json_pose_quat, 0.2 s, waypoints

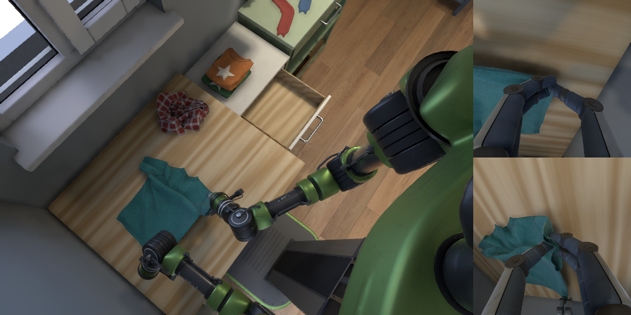R 328 25 863, 24 1 -97, -95 21 -23, 0, tips 0 -5 146, 12 4 146, -12 6 148. L 368 302 819, 8 0 -100, -7 100 -1, 0, tips 0 2 140, 12 -2 143, -12 -9 145. Base. Camera 210 106 1918, 15 -24 -96, -79 -61 3
{"right": {"position": [0.328, 0.025, 0.863], "rotation": [0.098, -0.623, 0.773, -0.071], "gripper": 0.000, "thumb": [0.000, -0.005, 0.146], "index": [0.012, 0.004, 0.146], "middle": [-0.012, 0.006, 0.148]}, "left": {"position": [0.368, 0.302, 0.819], "rotation": [0.038, -0.035, 0.999, -0.001], "gripper": 0.000, "thumb": [0.000, 0.002, 0.140], "index": [0.012, -0.002, 0.143], "middle": [-0.012, -0.009, 0.145]}, "base": [0.000, 0.000, 0.000]}

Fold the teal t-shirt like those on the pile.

{"right": {"position": [0.302, 0.026, 0.849], "rotation": [0.090, -0.614, 0.781, -0.063], "thumb": [0.000, 0.023, 0.128], "index": [0.012, -0.016, 0.135], "middle": [-0.012, -0.017, 0.135]}, "left": {"position": [0.344, 0.304, 0.814], "rotation": [0.025, -0.035, 0.999, -0.002], "thumb": [0.000, -0.011, 0.133], "index": [0.012, 0.008, 0.138], "middle": [-0.012, 0.007, 0.137]}}
